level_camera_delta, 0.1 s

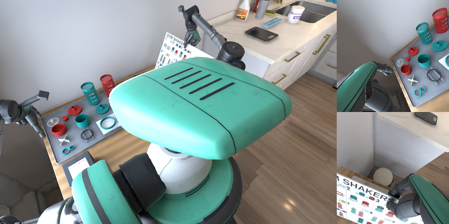R 101 531 999, -41 91 0, 77 34 53, 0, tips 16 40 124, 24 52 126, 8 52 125, -10 43 56, -22 42 51. L -504 516 392, -1 100 0, 60 0 -80, 96, tips 15 12 123, 23 -106 124, 6 -106 125, -10 -40 66, -22 -39 60. Base. Camera 786, -1 75 66, 100 2 0

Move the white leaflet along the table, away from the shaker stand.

R500502500500500500500t503521491i497490496m497489495r500499500l501499500 L500500500t500500500i499500500m500500500r500500500l501500501 B500500500
